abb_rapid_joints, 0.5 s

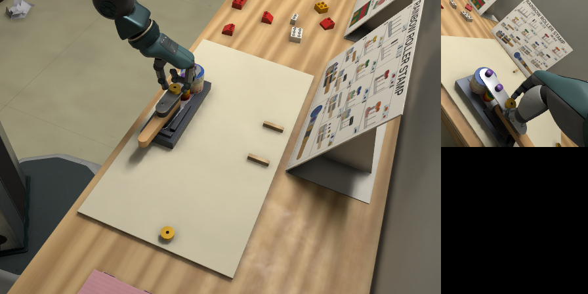R joints 21 70 127 -54 0, 417 -121 106, 0 0 -100, 93 -36 0, 15, tips 16 25 125, 15 67 125, 7 44 70. Torso joints 858. Base. Camera 289 -805 763, 22 59 -78, 97 -24 10
MoveAbsJ [21.0,69.6,127.2,-53.6,0.0], vmax, fine, tool0;
g_MoveTo 15.2;
Set_thumb [15.6,25.5,124.7];
Set_index [14.9,66.9,125.0];
Set_middle [6.5,44.3,70.0];
Set_torso [858.2];
Set_base [0.0,0.0,0.0];

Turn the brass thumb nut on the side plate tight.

MoveAbsJ [21.1,69.6,127.2,-53.5,0.0], vmax, fine, tool0;
g_MoveTo 3.3;
Set_thumb [-1.2,34.5,123.9];
Set_index [31.2,59.3,124.1];
Set_middle [6.5,44.3,69.2];
Set_base [0.2,0.0,0.0];
